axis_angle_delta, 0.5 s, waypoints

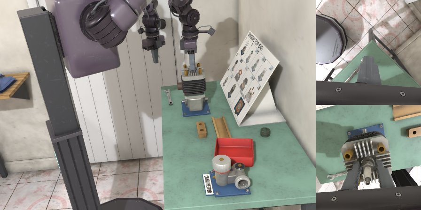R 470 10 211, -1 0 -100, -52 -86 1, 31. L 427 321 151, 0 0 -100, 97 25 0, 0. Base. Camera -166 -1191 755, 31 83 -47, 91 -41 -11

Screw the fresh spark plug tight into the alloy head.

right position: 0.0 0.0 0.0; rotation: 0.00 -0.03 -1.00 14.6; gripper: 0.0
left position: 0.0 0.1 0.0; rotation: 1.00 -0.07 -0.05 0.1; gripper: 0.0
base: 0.0 0.0 0.0
